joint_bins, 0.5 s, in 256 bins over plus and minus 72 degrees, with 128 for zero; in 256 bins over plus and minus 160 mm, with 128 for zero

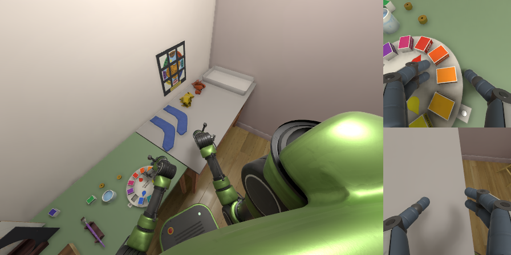R joints 3 -10 119 -8 -61 125, 502 -349 881, 25 -66 -71, -83 -53 19, 60, tips 0 -39 146, 12 38 147, -12 38 147. L joints -42 -3 102 -37 -67 167, 476 78 818, 33 63 -71, 76 -62 -20, 58, tips 0 38 146, 12 -37 147, -12 -37 147. Torso joints 612. Base. Camera 100 -33 1610, 55 -27 -79, -43 -90 0

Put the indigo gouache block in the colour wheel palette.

128 128 128 128 128 128 120 128 128 128 128 128 128 128 128 128 129 128 133 129 124 126 122 128 128 128 128 128 128 128 128 128 128 128 128 128
